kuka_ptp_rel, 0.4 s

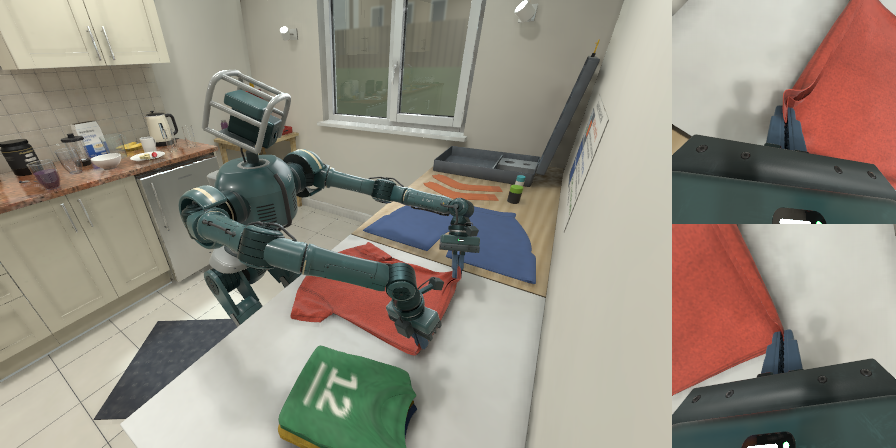R joints 101 12 -122 47 -56 58 -52, 668 -107 851, 23 22 -95, 96 -22 18, 3. L joints 75 26 -59 45 -88 76 -57, 668 192 850, 21 -52 -82, -93 -37 0, 3. Torso joints 289. Base. Camera 797 -615 1460, -51 70 -49, 82 57 -3

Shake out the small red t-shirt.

R: PTP_REL {A1 -1.78, A2 -1.76, A3 0.67, A4 -4.62, A5 0.55, A6 1.12, A7 -2.23}
R: GRIP(6.1)
L: PTP_REL {A1 0.68, A2 -2.03, A3 -0.06, A4 -4.37, A5 0.06, A6 -0.13, A7 -2.38}
L: GRIP(0.5)
